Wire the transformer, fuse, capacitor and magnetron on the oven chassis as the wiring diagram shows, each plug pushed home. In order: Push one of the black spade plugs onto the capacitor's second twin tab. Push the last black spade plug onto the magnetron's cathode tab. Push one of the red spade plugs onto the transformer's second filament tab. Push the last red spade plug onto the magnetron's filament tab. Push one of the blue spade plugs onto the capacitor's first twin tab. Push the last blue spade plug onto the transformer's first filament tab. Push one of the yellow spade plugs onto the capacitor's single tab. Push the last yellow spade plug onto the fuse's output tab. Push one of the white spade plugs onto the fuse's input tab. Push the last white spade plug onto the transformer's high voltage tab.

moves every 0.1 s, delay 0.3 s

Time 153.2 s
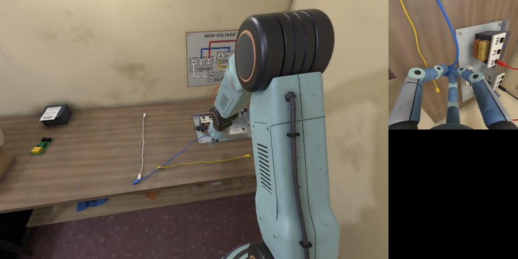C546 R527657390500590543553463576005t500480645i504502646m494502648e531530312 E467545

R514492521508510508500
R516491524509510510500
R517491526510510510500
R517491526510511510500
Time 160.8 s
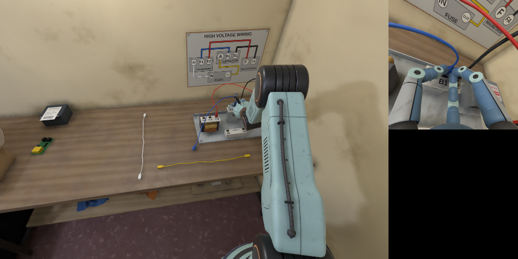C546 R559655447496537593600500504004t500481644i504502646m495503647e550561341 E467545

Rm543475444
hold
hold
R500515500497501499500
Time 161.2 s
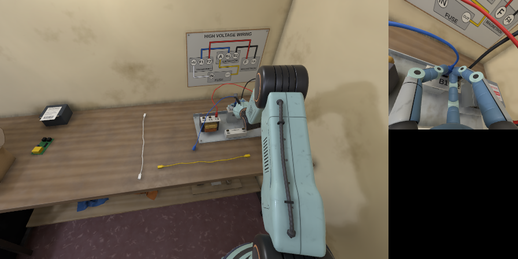C546 R559655447496537593600500504004t500481644i505502646m496503647e550561341 E467545

R500512500498502499500
R500513501498502499500
R500513501498502500500
R501514501
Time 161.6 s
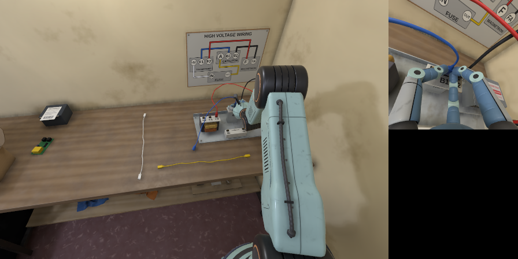C546 R559656446497537593600500503004t500481644i505502646m496503647e550561341 E467545

R501514501497501499500
hold
hold
R501510501498500500500
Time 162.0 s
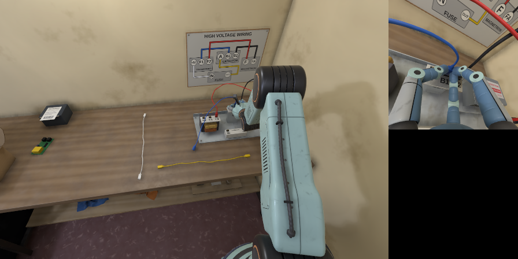C546 R559656447498537593600501502004t500481644i505502646m497503647e549562341 E467545

R501506501499500500500
R501502500
R501499500500501500500
R501499500
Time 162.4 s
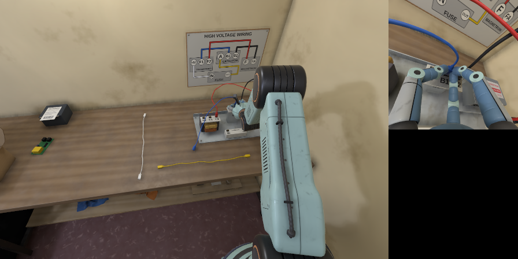C546 R559656446498537593600501501004t500481644i505502646m496503647e549561341 E467545

hold
hold
Rt500503496i483490487m519489484
R501499500t500479498i503502500m497501499
Rt500480497
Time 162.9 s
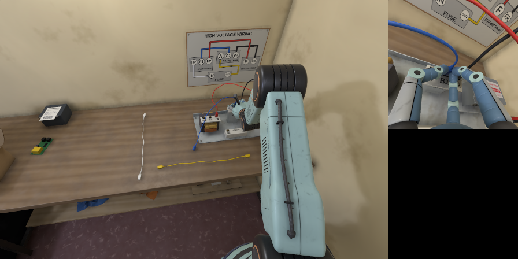C546 R559656445499537593600501501004t500481644i504502646m496503647e549561340 E467545

Rt500477498i502503501
Rt500497502m500502500
Rt500507503
Rt500511502m501501500
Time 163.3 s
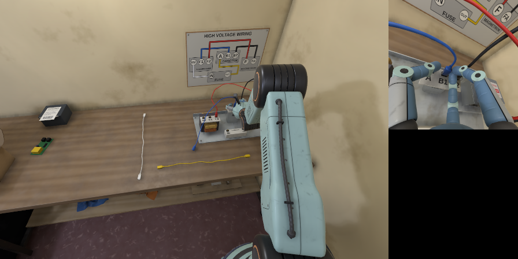C546 R559656446499537593600501501023t500459642i507504646m493504647e549560340 E467545

Rt500507501m501500500
Rm501499499
Rm500499500
Rt500501500
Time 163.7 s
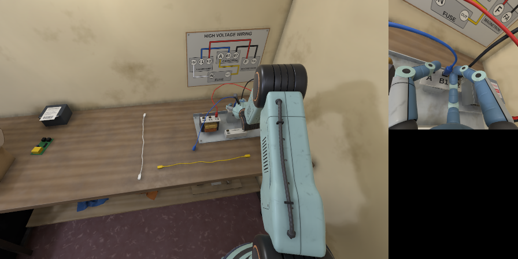C546 R559656446499537593600501501018t500467644i508504647m493505647e549560340 E467545

Rm500499500
R500499498
R501494489499500500500m500498500
R502488479497502500500t500499501m500499500
R501483468494506500500t500498501
R498483462491510501500t500497502m501501500
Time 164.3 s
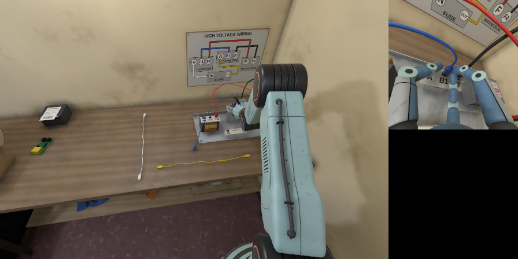C546 R560655443499537593600501501017t500468645i508504647m493504647e549558339 E467545

R496486460489512502500
R495491461488513502500
R494495460487513504500t500499500
R492497460487512506500
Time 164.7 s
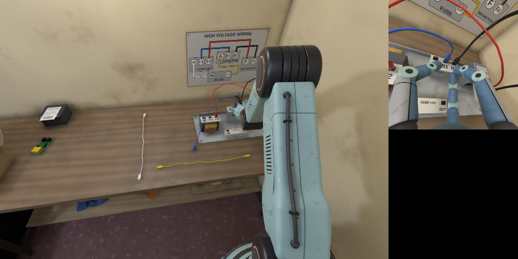C546 R560648428510548587599502488019t500465647i508504647m493504647e544544329 E467545

R488497460487511507500
R483498460487510509500
R478498461487507510500
R475499462486503510500
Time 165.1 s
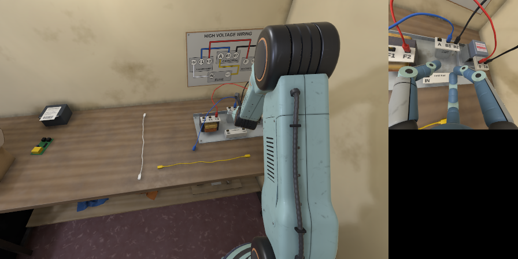C546 R556646410520564574595505470019t500465647i508504647m493504647e538533317 E467545

R472500464486496507500
R471500467488490504500
R471500470489486503500
R473502474489485502500
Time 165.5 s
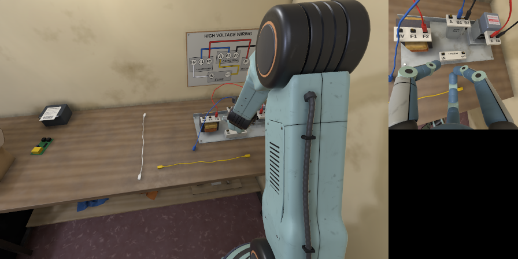C546 R546646393514579560593511464019t500464647i508504647m493504647e535525306 E467545

R473504477490484502500
R472506480490484502500
R471510485490485503500
R471515491490486505500
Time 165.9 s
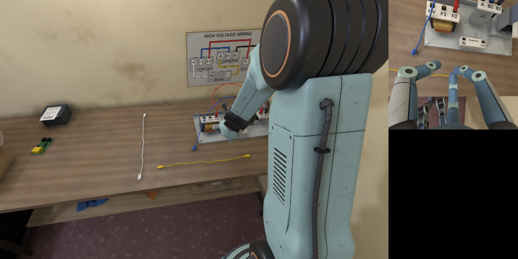C546 R533647380500588548598509484019t500464647i508504647m493504647e534521299 E467545

R473524501489490508500
R477529511489496511500
R482530517490503513500
R487527518492507514500
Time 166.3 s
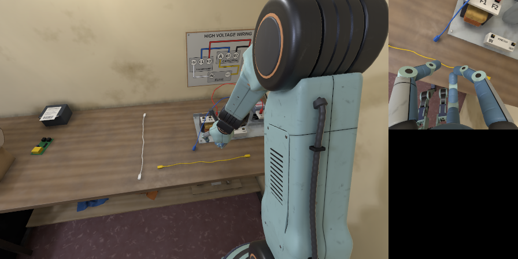C546 R520654376485593533599515501019t500464647i508504647m493504647e532524305 E467545

R489526517494508515500
R490525516495509515500
R492523514496508513500
R492520511497506510500
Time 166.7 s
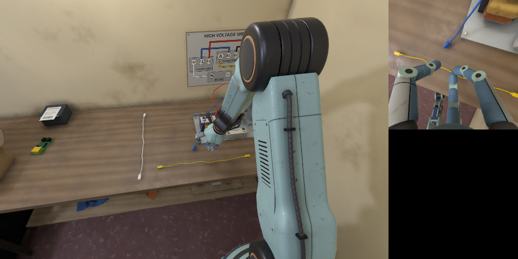C546 R513666383468592522593535491019t500464647i508504647m493504647e533536321 E467545

R493517509498503506500
R494515507499501503500
R497509503
R499503501
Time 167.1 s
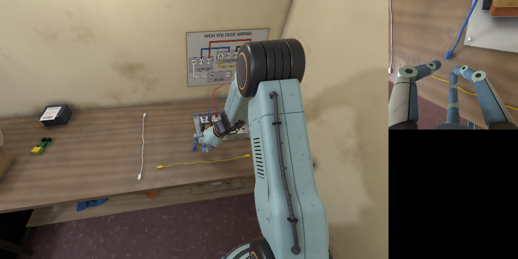C546 R509675388456588521586547481019t500464647i508504647m493504647e535546330 E467545

R500500500
hold
R500501500500500501500
R497507503502499504500
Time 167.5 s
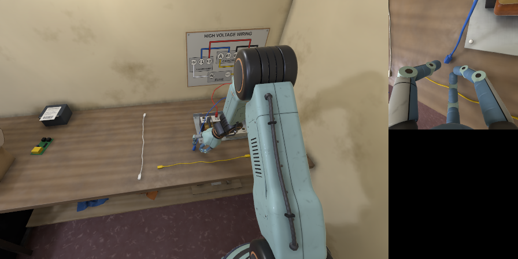C546 R508677389456587521585548480019t500464647i508504647m493504647e534548332 E467545

R494513507504498506500
R493516508504498504500
R493514507
R494510505
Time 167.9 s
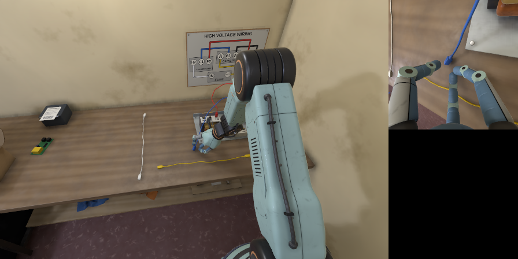C546 R507680390451584522583553483019t500464647i508504647m493504647e535551334 E467545

R496507504
hold
Rm499502500
R499502500i499501500m499504501
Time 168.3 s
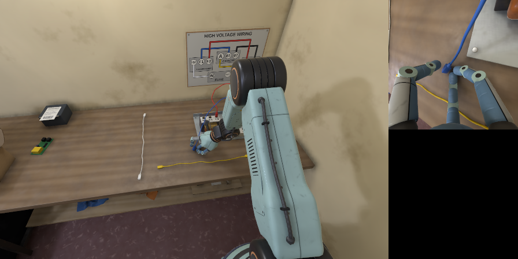C546 R504685393450583524583554485018t500464647i507504647m494503646e534556337 E467545

Ri499502500m499506501
R499501500t500505500i496499500m503499501
R496499501m503499501
R493498501t500505500
R494498501t500505500
Rt500505500i497499499m503500499
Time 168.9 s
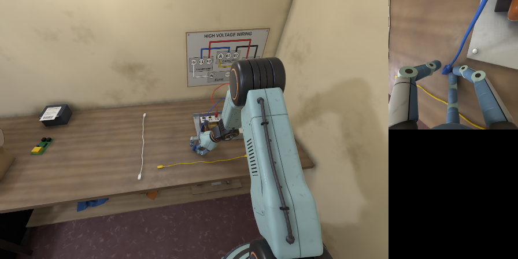C546 R504685393450583524583554485016t500467647i507503647m494502647e534556337 E467545

Rt500505500
Rt500505500
Rt500505500
Rt500501500i496498498m504499498
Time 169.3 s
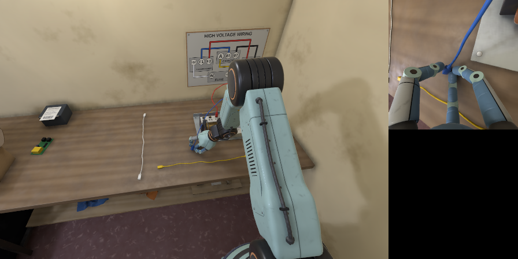C546 R502684393450583524583554485011t500473647i507503648m493502648e533556337 E467545

Rt500516492i477488483m523488483
R500499500t500530482i462479462m537480462
R500497500t500538473i456476444m544477444
R500493500m542478446
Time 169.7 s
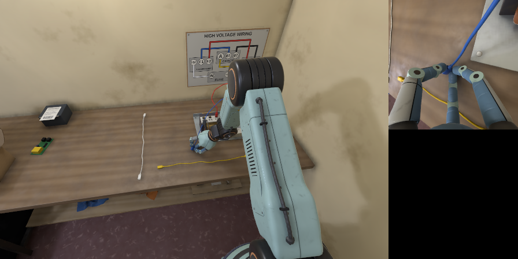C546 R502684393450583524583554485010t500476647i507503648m494503648e533556337 E467545

R500488500t500534476
R500484499t500525483i459478449m542476447
R500482500t500521487i463482455m530469454
R500482500t500489508i505505503m487490504
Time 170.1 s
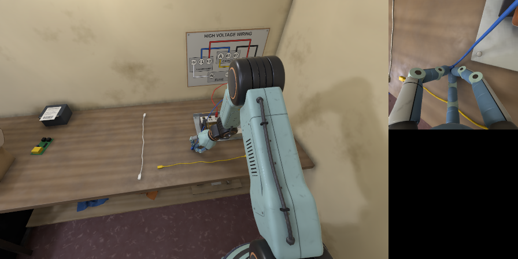C546 R502682393450583524583554485000t500487641i504500646m496503647e533554336 E467545

R500488500t500490508
Rt500493506
Rt500500502
Rt500504500
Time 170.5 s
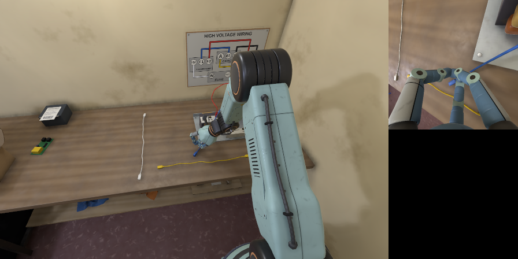C546 R502674393450583524583554485005t500486643i500497644m506512644e533548332 E467545

Rt500505500
Rt500503500i502505501m500497498
Rt500480500i503506501m499498498
hold
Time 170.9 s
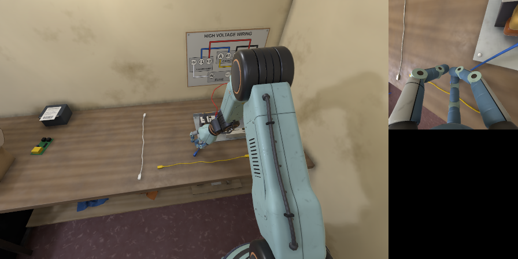C546 R502674393450583524583554485004t500483646i503498645m495506648e533548332 E467545

hold
hold
hold
hold
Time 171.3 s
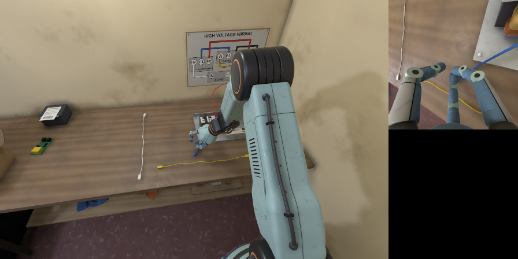C546 R502674393450583524583554485017t500467647i507503646m493505647e533548332 E467545

hold
hold
hold
R503487498499501500500
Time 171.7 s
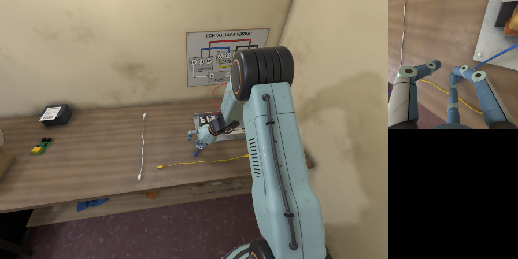C546 R502674393450583524583554485019t500464647i507504647m493504647e533548332 E467545

R508476495498501498500
R522478486496503495500
R536486477493505493500
R542492473492505493500
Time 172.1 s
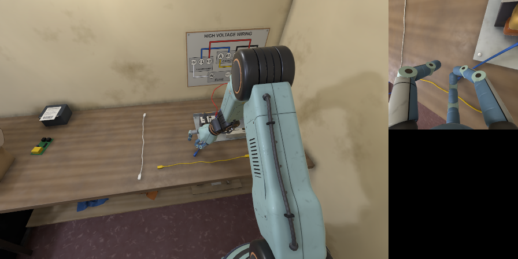C546 R503672393450583523583554484020t500464647i507504647m493504647e533547330 E467545

R544496472492505492500
R544498471491505491500
R544499471491505491500
R545500472491506491500
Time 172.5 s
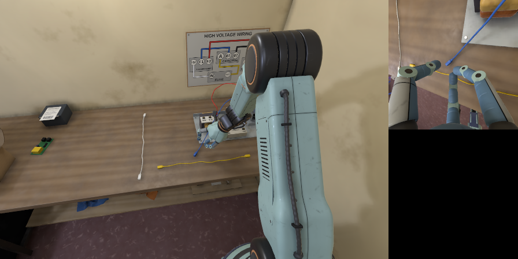C546 R518665383460590518586544474020t500464647i507504647m493504647e539536321 E467545

R545501472491506491500
R544501472491505491500
R544501471491505491500
R545501471491506491500
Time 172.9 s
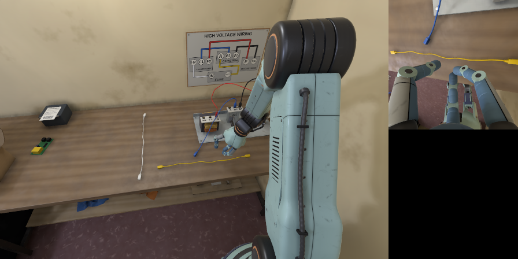C546 R538664370473596509588528462020t500464647i507504647m493504647e545532316 E467545

R543501472492506491500
R537501476493504492500
R531501481494503494500
R524501485495503495500
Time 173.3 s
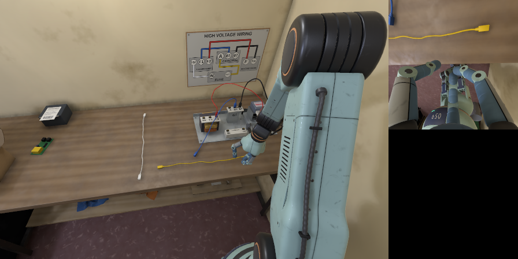C546 R555664359484599500587514453020t500464647i507504647m493504647e549530314 E467545

R517501489496502496500
R509501494
hold
hold
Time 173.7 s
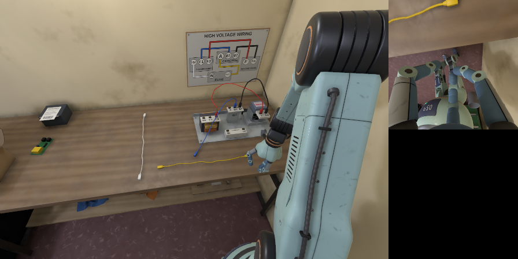C546 R570665350493599492585502447020t500464647i507504647m493504647e553529312 E467545

hold
B502501500
B510505500
B520511500
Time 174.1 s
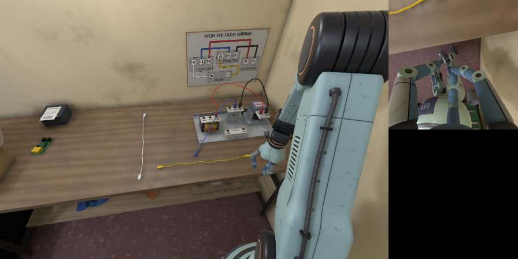C546 R572665349494599491585500447020t500464647i507504647m493504647e554529312 E467545

B530518499
B539523499
B546526499
B552529499
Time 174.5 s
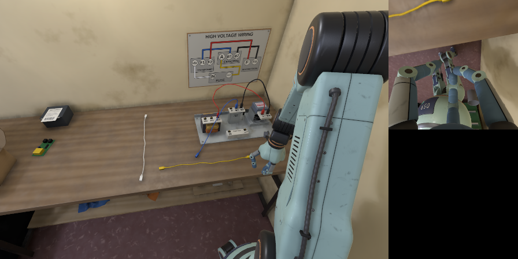C546 R571665349494599491585500447020t500464647i507504647m493504647e551529314 E467545

R499500501 B555531499
B556531500
B555531500
B552530499
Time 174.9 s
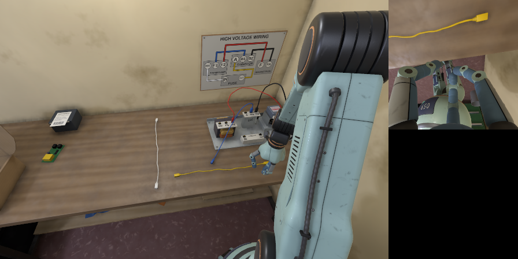C546 R571665349494599491585500447020t500464647i507504647m493504647e550529314 E467545

B547527499
B540522499
B532518499
B523513500
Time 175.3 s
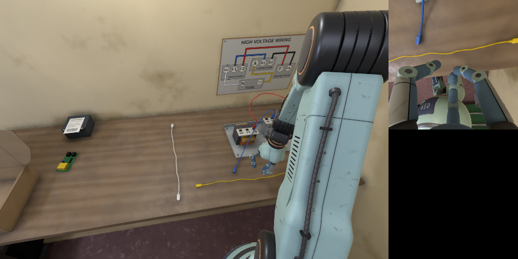C546 R572665349494599491585500447020t500464647i507504647m493504647e552529313 E467545

B512507500
hold
hold
hold
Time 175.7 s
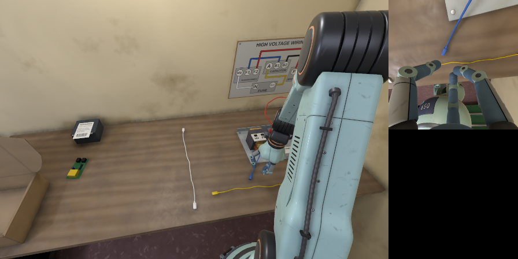C546 R572665348495599491585500447020t500464647i507504647m493504647e554529312 E467545

hold
hold
hold
hold
